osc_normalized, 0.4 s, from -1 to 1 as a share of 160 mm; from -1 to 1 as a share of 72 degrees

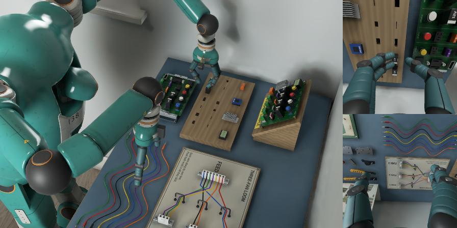R 401 -179 262, 0 0 -100, 0 100 0, 126, tips 0 -75 146, 12 74 147, -12 74 147. L 452 413 75, 4 -1 -100, -99 9 -4, 22, tips 0 20 145, 12 -19 146, -12 -19 146. Base. Camera 654 -1151 1357, -14 72 -68, 97 24 5

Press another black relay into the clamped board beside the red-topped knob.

[0.000, 0.000, 0.000, 0.000, 0.000, 0.000, -1.00, 0.000, 0.000, 0.000, 0.000, 0.000, 0.000, 0.000, 0.000, 0.000, 0.083, 0.071, -0.070, 0.000, 0.002, -0.002, 0.64, 0.000, 0.000, 0.000, 0.000, 0.000, 0.000, 0.000, 0.000, 0.000, 0.000, 0.000, 0.000]
